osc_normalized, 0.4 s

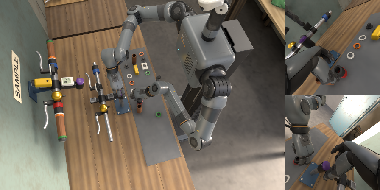R 477 1 1092, 0 1 -100, -3 100 1, 53, tips 16 3 125, 28 93 127, 6 52 105, -13 40 66. L 358 9 939, 0 0 -100, -93 36 0, 49, tips 17 -14 123, 27 -80 124, 6 -80 124, -13 -40 66. Base. Camera 521 539 2210, -13 -39 -91, -97 25 3

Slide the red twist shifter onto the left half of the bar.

[0.000, 0.000, 0.000, 0.000, 0.000, 0.000, -0.47, 0.000, -0.024, -0.006, 0.004, 0.014, -0.005, 0.000, 0.003, -0.068, 0.000, 0.000, 0.000, 0.000, 0.000, 0.000, 0.000, 0.000, 0.000, -0.03, 0.000, 0.000, 0.000, 0.000, 0.000, 0.000, 0.000, 0.000, 0.000, 0.000, 0.000, 0.000, 0.000, 0.000, 0.000]
